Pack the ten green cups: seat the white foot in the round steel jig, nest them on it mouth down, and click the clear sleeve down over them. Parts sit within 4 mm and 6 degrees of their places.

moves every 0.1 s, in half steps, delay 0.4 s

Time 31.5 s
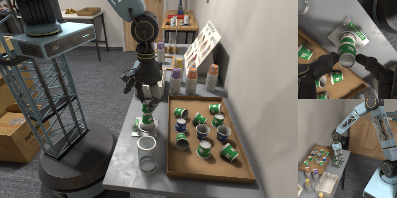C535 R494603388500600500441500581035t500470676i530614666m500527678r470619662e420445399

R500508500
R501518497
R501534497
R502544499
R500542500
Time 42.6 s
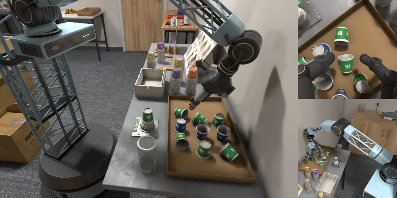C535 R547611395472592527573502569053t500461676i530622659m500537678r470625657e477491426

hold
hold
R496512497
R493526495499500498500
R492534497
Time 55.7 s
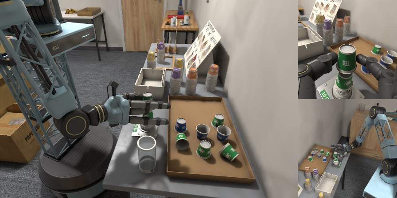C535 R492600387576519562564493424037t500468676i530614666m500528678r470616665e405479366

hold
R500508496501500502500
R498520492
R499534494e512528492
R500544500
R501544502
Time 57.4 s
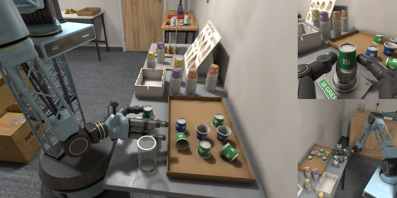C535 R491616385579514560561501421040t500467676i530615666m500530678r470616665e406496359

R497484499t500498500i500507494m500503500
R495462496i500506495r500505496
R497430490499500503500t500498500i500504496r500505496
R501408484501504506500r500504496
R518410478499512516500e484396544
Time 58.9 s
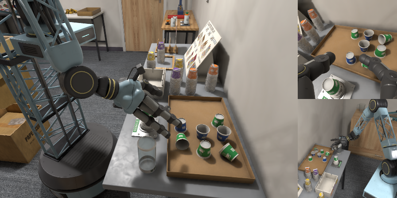C535 R508590372578552534525523406051t500462676i530624657m500536678r470620661e412453386

R550522479498522530500
R546524481498520530500
R544524480498520528500
R540526482498520528500
R538528483498520530500
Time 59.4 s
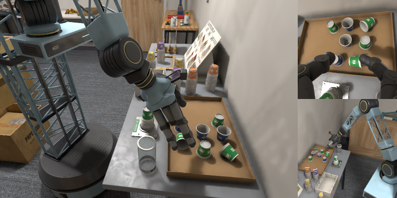C535 R524596363561578516491527404051t500462676i530625657m500536678r470618663e432451402

R539528485498520532500
R539530485498524537500
R538532483498526539500
R536536486498526539500
R530540489498526539500e562606520
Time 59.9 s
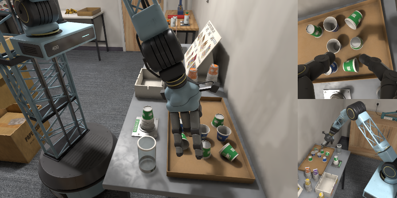C535 R534601358543590508469523408051t500462676i530625657m500536678r470619662e454459418

R519536493499518530500e536582500
R509528495499510516500e519552493
R502514499499504507500e507524492
R498506501
hold
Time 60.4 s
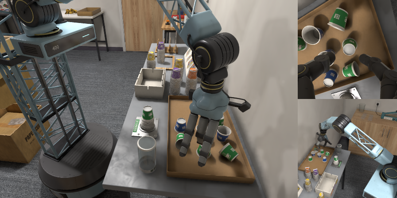C535 R544611353507600501441505420051t500462676i530625657m500536678r470619662e476484431

hold
R495518498
R489536496499502498500
R492540497
R497530499500500500500t500501500m500498500
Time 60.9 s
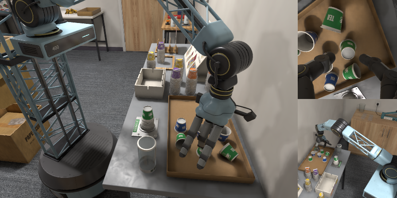C535 R545614353499600500437500422051t500462676i530625657m500536678r470619662e478491429

R500522500t500505500m500495500
R500516500m500495500
Rt500505500m500495500
Rt500505500m500495500
Rt500505500m500495500
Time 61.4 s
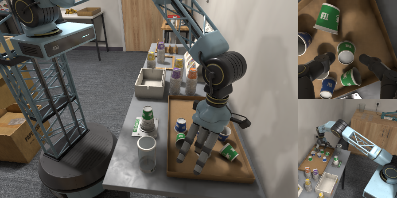C535 R544621352500600500436500423051t500462676i530625657m500536678r470619662e479494428

Rt500505500m500495500
R500498500t500499500m500499500
R500484500t500501500i500497503m500496499r500504496
R496466502i500496504r500503498
R485438510500506500500t500503500i500495504m500496499r500502498
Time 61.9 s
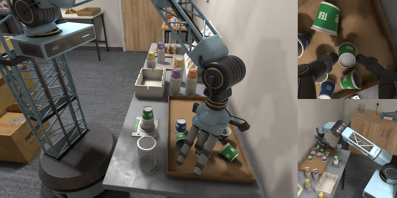C535 R544624352500600500437500423036t500469676i530625657m500528678r470619662e479495428

R471420522500514500500t500503499i500494505r500502498
R451420536500526500500i500495504
R434432547500536500500r500496503
R424446554499540503500
R417456558499540503500e475424569
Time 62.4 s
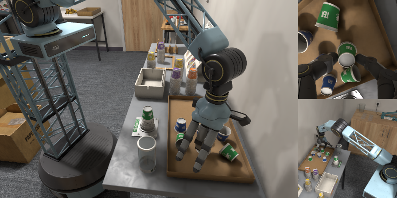C535 R542617353500600500435500424035t500469676i530621660m500527678r470620661e478489430

R413466562501538502500e471430566
R411472563501538502500
R410480561501540502500
R413484562501540502500
R416492561501536502500
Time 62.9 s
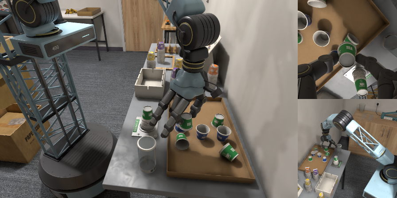C535 R525599366501600499415500448034t500470676i530616664m500527678r470617664e471465445

R423498552500530504500
R447508536500518504500
R472512521501508502500
R488510508
hold
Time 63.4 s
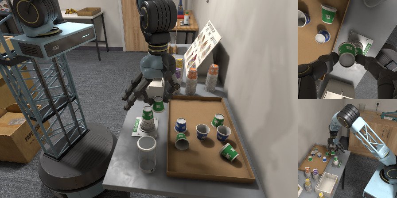C535 R501594383501600499402501482033t500470675i530616664m500527678r470616664e460448460

hold
hold
R499512498501500502500
R499524498499500503500
R499536498
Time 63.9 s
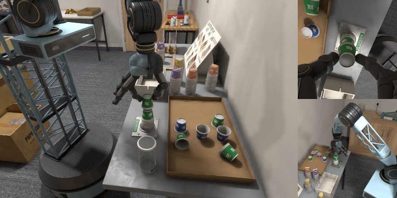C535 R493596388500600499400500491033t500470675i530616664m500526678r470616664e458445463

R500542500
R500544500
R500538500t500501500
R500524500m500499500
R498512501t500499500m500501500
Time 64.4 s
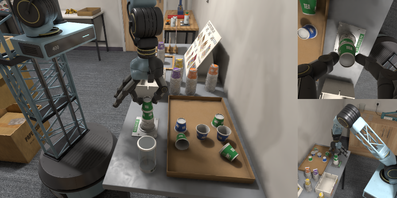C535 R493601388499600499400499490033t500470675i530616664m500526678r470616664e461448462

hold
R500502500t500499500m500501500
Rt500499500m500501500
Rt500497500m500503500
Rt500497500
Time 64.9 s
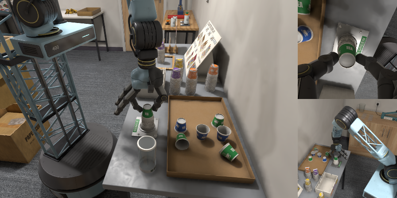C535 R493609388499600499400499491035t500470676i530616664m500527678r470616664e464453459

Ri500501499m500503500r500501499
R500496500t500499500i500505496r500505496
R500484500t500496500i500506495m500504500r500507495
R504468495t500496500i500506495m500505499r500506495
R528454481i500504496r500504497
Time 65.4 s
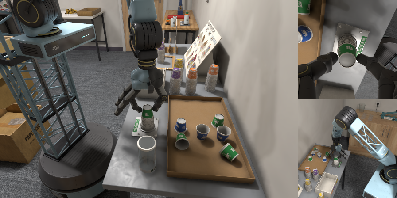C535 R493609388499600499400499491040t500467676i530616664m500530679r470616664e465453459

R556454465m500502500r500502498
R577480449494502501500i500502498
R588512444484506499500e552566514
R591536445475510499500r500501499e562582525
R587548447470510499500e563592531
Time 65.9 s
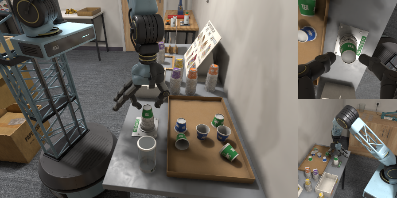C535 R496603386499600499400499491050t500463676i530623659m500535678r470623658e463451461

R574556451467512497500e559596542
R557562462467512497500
R533552477474508497500
R512538489485506497500
R500518496
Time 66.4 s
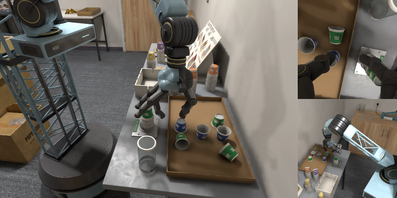C535 R519606372498599484400497497051t500462676i530624657m500536678r470624657e476469465

R497506499497500499500
hold
hold
R496514497498502505500
R495530494499504512500
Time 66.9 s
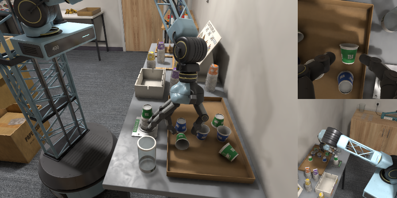C535 R527617365497594467400499505051t500462676i530624657m500536678r470624657e485485472

R497538495
R499532494t500502500m500498500
R496522497500500500500t500505500m500494500
R499512498
R500506500t500505500m500494500
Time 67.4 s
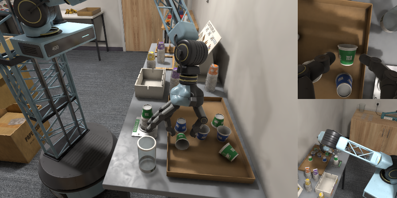C535 R526621365493594466400495506051t500462676i530624657m500536678r470624657e487490473

Rt500505500m500494500
Rt500505500m500494500
Rt500501500m500498500
R500498500t500501499i500498502m500497498r500497503
R500484500i500497503r500495505
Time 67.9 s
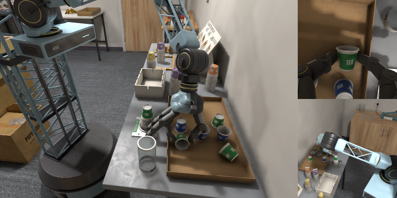C535 R526626364492594466400493506042t500466676i530624657m500531678r470624657e488495472

R499464498502502499500t500503500i500496504m500495499r500493506
R497434499508506494500t500503500i500495504m500496500r500497503
R494412501514508488500i500494505e469420482
R484408504522514482500e460410469
R480416510530520476500e449402448
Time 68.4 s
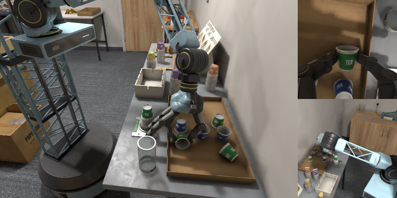C535 R526625364492594466400494506037t500468676i530623658m500528678r470623659e488494472

R474432511535522471500
R468444512538524469500
R463456516542526468500
R461466520543526465500
R454476524541526466500
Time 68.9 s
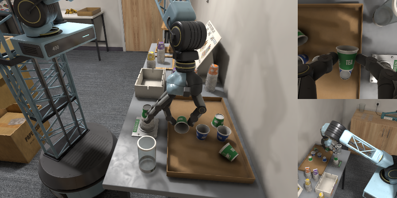C535 R523604366502598481402505517036t500469676i530617664m500527678r470618663e478473465

R451484527542526468500e437458420
R450494530543524465500e446476420
R449502528543524465500e451488417
R449508528541526466500
R450510530541526466500
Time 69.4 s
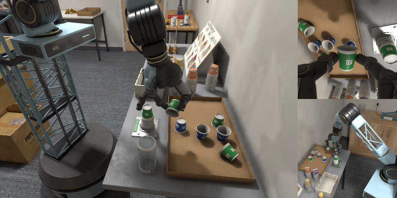C535 R514592371532594512414523545035t500469676i530616664m500527678r470618663e459451444

R454516528541526466500
R456518524541524466500
R460522523541524466500e484560403
R465522520541526466500e486572402
R472524519539524467500e485580404
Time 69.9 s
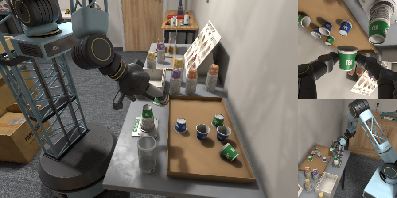C535 R501592380564570532436525573035t500469676i530616664m500527678r470618663e446448423

R474526515536522468500e483584410
R483524511528518475500e488574428
R490518507519512484500
R496512505509506491500
hold
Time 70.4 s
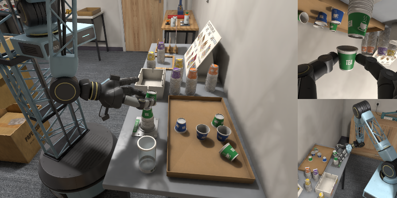C535 R492596385588534532462510592035t500469676i530616664m500527678r470618663e441463398

hold
R500500500502498499500
hold
R500500500500500500500
R496508502
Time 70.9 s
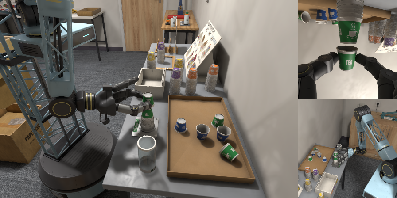C535 R490600387595518527473500596035t500469676i530616664m500527678r470618663e439475387

R493518504
R494532501502500499500
R497544499
R500546500e512544485
R498540501i500499500m500498499r500501499e513538491
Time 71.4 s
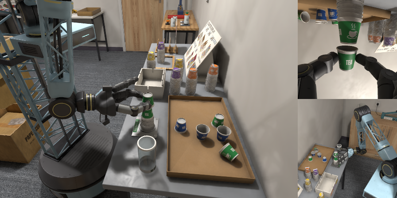C535 R489600387595517527472500596035t500469676i530616664m500527678r470618663e439475386

R498528501t500501500m500499500
R499516498t500499500i500501500m500501500r500501500
R499508498r500501499
Rt500499500m500501500
Rt500498500m500501500
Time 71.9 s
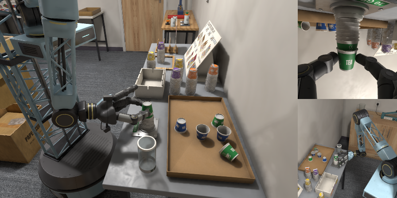C535 R489610387595517528472499596035t500469676i530616664m500527678r470618663e441486382

Rt500497500i500502498m500502500
Rt500497500m500503500
Rt500499500i500505496r500503497
Rt500501500i500505496m500501500r500505496
R497488499t500498500m500503500r500506495
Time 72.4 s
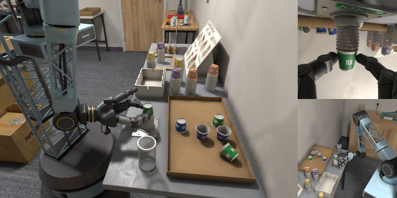C535 R488613387595517528472499596038t500468676i530616664m500529679r470618663e442488381

R495472498t500496500i500505496m500505500
R512452496495494507500i500505496
R538434494490488516500m500503499r500501499e512404568
R570438496484480526500r500502498e528396596
R596462498479474533500e539412608
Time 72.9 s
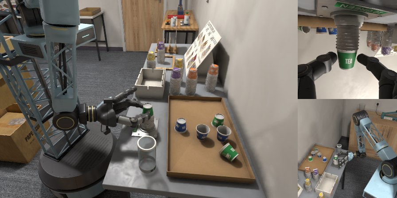C535 R488612387595517527472499596043t500466676i530620662m500532679r470623659e441487381

R614482498476472537500i500501499e547440606
R621494499475474535500r500503497e552466597
R622502501476478532500e554488585
R622508501480480531500e556508575
R622514501480480531500e562526569
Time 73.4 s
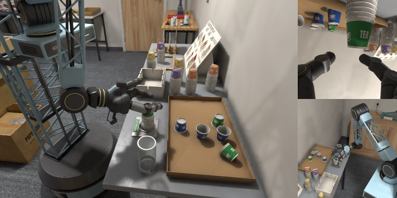C535 R501599386585536537458504591051t500462676i530624657m500536678r470622659e446466400

R621520504480478531500e568544567
R617522505479478529500e568558559
R608526506479480529500e566570554
R600532507481482525500e560580543
R594542508487488518500e551588526
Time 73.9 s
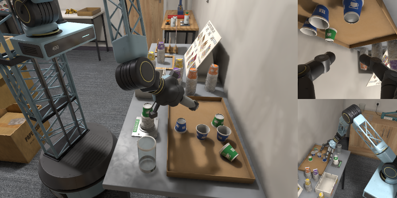C535 R533601386560567544437505578051t500462676i530625657m500536678r470622659e461465422

R573544508491494509500e539576514
R539540507
R513526504500500500500
R500514500
hold
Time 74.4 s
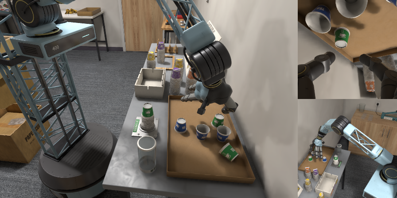C535 R562609387533586540423500564051t500462676i530625657m500536678r470622659e478485434

hold
hold
R495500498
R492504497499500498500
R493518499
